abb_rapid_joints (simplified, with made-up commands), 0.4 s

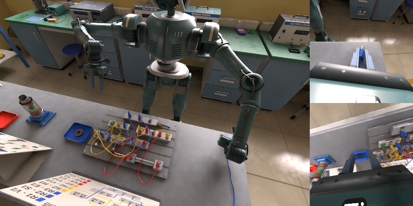R joints 89 86 -87 137 75 -78 52, 370 -319 176, 36 0 -93, 0 100 0, 40. L joints 78 41 -115 53 101 -108 -4, 394 430 17, -74 18 -65, 24 97 -1, 14. Torso joints 387. Base. Camera 860 141 710, -65 -17 -74, -27 96 1
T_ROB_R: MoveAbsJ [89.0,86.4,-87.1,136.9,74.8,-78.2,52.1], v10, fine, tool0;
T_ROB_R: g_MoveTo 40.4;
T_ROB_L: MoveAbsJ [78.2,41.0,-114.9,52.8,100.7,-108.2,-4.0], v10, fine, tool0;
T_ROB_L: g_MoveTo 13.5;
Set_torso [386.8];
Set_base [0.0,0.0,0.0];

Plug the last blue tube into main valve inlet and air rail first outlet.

T_ROB_L: MoveAbsJ [80.1,42.7,-114.5,56.0,100.7,-109.1,-2.6], v40, fine, tool0;
T_ROB_L: g_MoveTo 0.0;
